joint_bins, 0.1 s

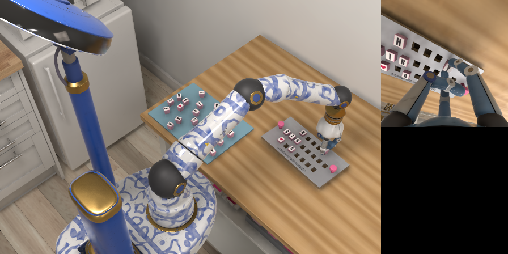R joints -2 63 -33 60 34 68 65, 640 -138 45, -4 3 -100, -10 -99 -3, 27, tips 0 29 102, 16 9 151, -15 10 151. Torso joints 581. Base. Camera -415 -717 1513, 40 50 -76, 75 -66 -5

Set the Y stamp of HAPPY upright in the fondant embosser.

128 128 128 128 128 127 128 23 128 128 128 128 128 128 128 128 128 128 128 128 128
